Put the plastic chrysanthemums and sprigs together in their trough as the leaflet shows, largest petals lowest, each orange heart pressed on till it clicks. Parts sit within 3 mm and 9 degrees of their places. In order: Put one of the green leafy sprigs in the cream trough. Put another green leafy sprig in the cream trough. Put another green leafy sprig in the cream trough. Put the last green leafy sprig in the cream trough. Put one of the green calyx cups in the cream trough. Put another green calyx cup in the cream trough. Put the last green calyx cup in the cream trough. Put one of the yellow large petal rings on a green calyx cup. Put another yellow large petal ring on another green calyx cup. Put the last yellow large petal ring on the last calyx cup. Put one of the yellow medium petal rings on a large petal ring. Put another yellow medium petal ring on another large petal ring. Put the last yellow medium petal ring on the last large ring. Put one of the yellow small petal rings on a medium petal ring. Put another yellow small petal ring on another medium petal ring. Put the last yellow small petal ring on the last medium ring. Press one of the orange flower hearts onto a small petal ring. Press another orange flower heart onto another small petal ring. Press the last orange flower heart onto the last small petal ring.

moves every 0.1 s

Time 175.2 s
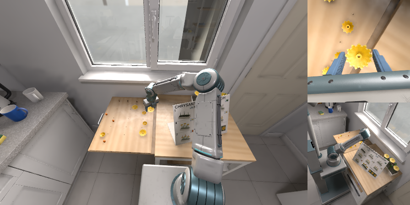C545 R498672402493599513587500548060e561568345 E503546

R561477520500512500500e533490483
R562478520500512500500e532494484
R562478521500513500500e529495485
R562477521500513500500e525496486
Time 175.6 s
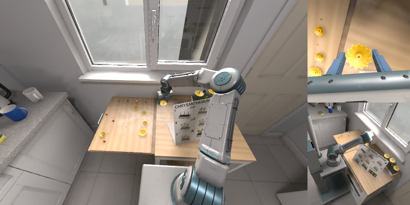C545 R524662411495599514595500532060e574564338 E503546

R561478520500512500500e522498488
R561478520500512499500e520500489
R562478521500513499500
R562479521500513500500
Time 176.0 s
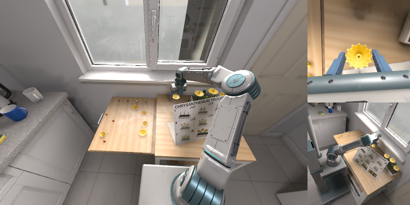C545 R550652419498599515599500514060e583564333 E503546

R562479521500512500500
R562479520500512500500e513510500
R562480520500513499500e511514503
R562482521501513499500
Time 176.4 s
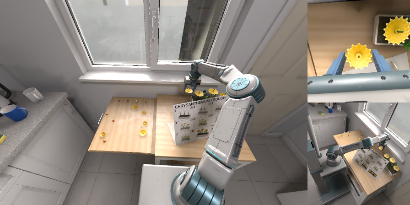C545 R576644428500599515600501496060e588568333 E503546

R560487521501512499500
R554493519500510500500
R540506514500508500500
R526518509500505499500
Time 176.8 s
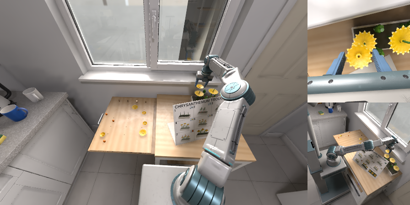C545 R598642435502599514598501481060e589578339 E503546

R513522505501503499500
R504519502
R500512500500500500500
hold
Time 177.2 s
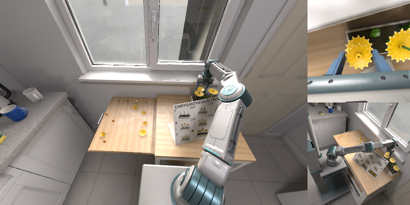C545 R602649437503599515598500478060e590582340 E503546

hold
hold
hold
R500502500
R500505500
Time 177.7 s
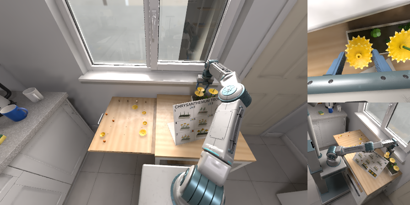C545 R602650437503599515598500479060e590583341 E503546

R501506500
R501505501
R501504502
hold
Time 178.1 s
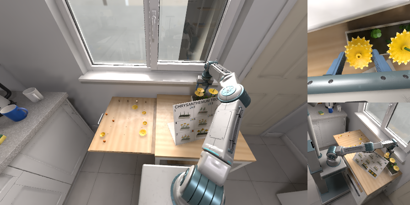C545 R602652437503599515598500479060e590584341 E503546

R500501501
R500501501
R500503500
R500504500
